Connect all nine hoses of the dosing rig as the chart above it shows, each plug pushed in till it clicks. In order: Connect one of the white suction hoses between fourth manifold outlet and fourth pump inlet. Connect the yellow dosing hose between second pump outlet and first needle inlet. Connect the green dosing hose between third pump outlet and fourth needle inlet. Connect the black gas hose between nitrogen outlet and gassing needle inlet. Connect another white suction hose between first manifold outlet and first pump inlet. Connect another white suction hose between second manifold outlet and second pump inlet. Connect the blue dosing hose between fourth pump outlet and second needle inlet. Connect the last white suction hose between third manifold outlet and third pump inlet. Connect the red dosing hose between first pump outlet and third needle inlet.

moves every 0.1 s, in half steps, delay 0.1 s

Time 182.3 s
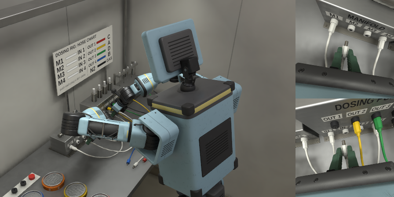C531 R458787665458586529547493588015e548717677 L428793608455587521543500590015e430708533

R487554527 L473530518500508500500
R495528517 L486518511
hold
hold
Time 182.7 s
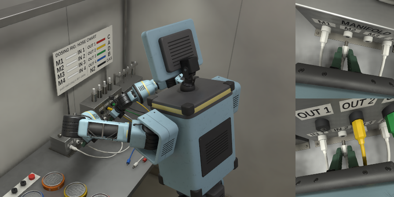C531 R455797669458586529547493588015e547722676 L424799611457587524548500588015e430710534

hold
hold
hold
R493502505500498500500 L492500502
R488502511 L485500505
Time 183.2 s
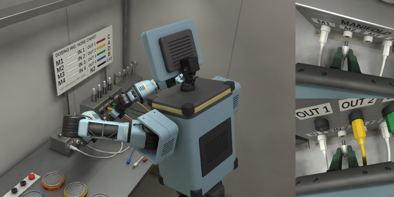C531 R455797669458586529547493588015e547722676 L424799611457587524548500588015e430710534

R485502509500498498500 L481500508
R485502509 L482500510
R489500506 L476500515
R493500505 L469500516
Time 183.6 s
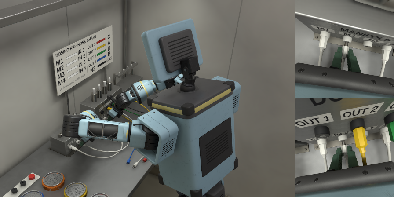C531 R452797671458586528545493589015e545723674 L420799612457587524548500588015e430710535

R491500506 L461500520
R489500506 L456500523
R485500509 L459500520503500505500
R484500509
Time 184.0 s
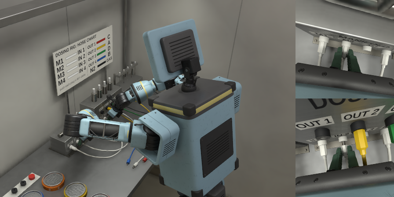C531 R452797671458587528545493589015e544724673 L418799613459589522548500588015e431710537

R478500513502500502500
R473500516 L465500519
R469500518 L474500513
R464500522 L485500507
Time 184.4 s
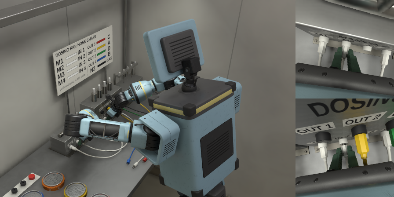C531 R451797672460587528546493589015e543724672 L418799613459589522548500588015e431710537

L489500506
R475500517 L493500505
R488500511 L496500503
R502500502e516490519 L500500500
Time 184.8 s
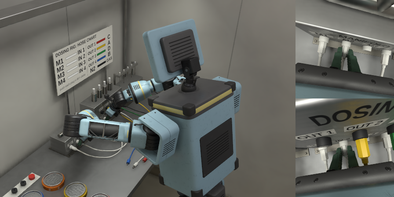C531 R450797672462588527546492589015e542725670 L418799613457587523548500588015e431711536

R506500499e513490516 L502500500
Re505496507
hold
hold
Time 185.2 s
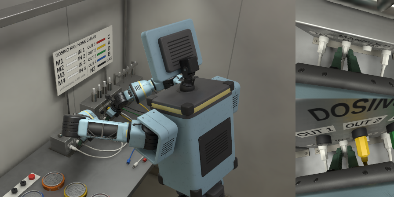C531 R450797672458586528545493589015e544723673 L418799613457587524548500588015e430711536

R504500499500500500510 L500500498500500500512
R504500499500500500505
hold
hold
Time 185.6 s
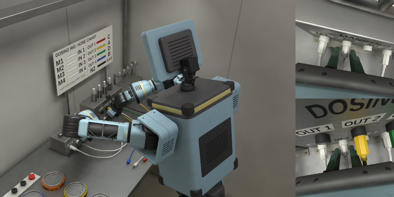C531 R450797672458586529546493589020e544723673 L418799613457587524548500588027e430711535

R505488497 L505488497
R516468489 L517468493
R527442480 L534454485500492502500e500472492
R537422472 L547456480500476502500e503474505
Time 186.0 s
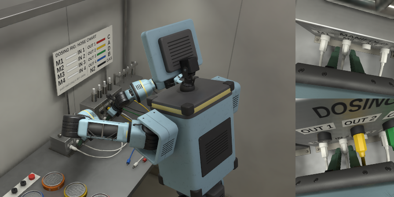C531 R452794671458586529545493589020e545721675 L420796612457587524548500588027e430709534

R550414476498504500500 L553466479500466500500
R560416486498512500500 L551476482500462500500
R572438504496520501507e547452533 L550486484500462500500
R576462525496530503500e552466535 L546488485500464500500
